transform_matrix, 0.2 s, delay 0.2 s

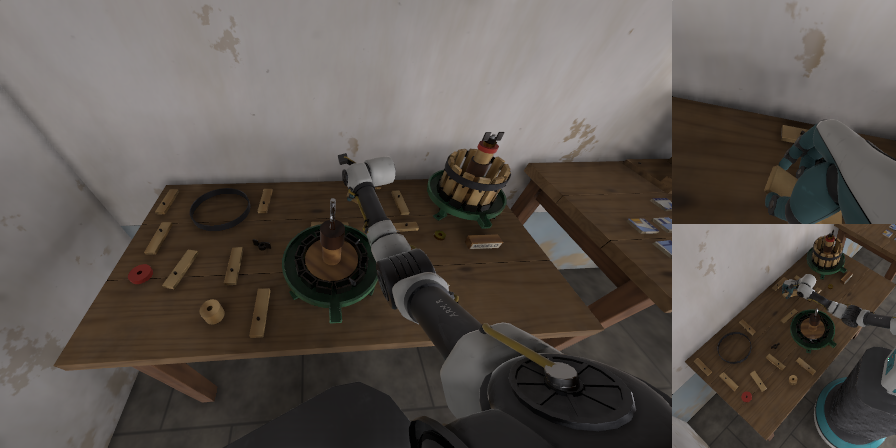R 689 -403 61, 22 27 -94, 79 -61 1, 17, tips 15 24 124, 15 67 125, 6 44 71, -10 40 63, -21 39 57. Base. Head -26 43. Camera 97 -41 631, 61 -32 -72, -44 -90 3
matrix: 0.572 0.790 0.220 0.689 0.741 -0.613 0.274 -0.403 0.351 0.007 -0.936 0.061; gripper: 0.017; thumb: 0.015 0.024 0.124; index: 0.015 0.067 0.125; middle: 0.006 0.044 0.071; ring: -0.010 0.040 0.063; little: -0.021 0.039 0.057
base: 0.000 0.000 0.000
head: -0.453 0.751

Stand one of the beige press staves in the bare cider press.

matrix: 0.613 0.790 0.028 0.660 0.789 -0.614 0.038 -0.441 0.047 -0.001 -0.999 0.133; gripper: 0.002; thumb: 0.015 0.028 0.124; index: 0.015 0.063 0.125
head: -0.452 0.752
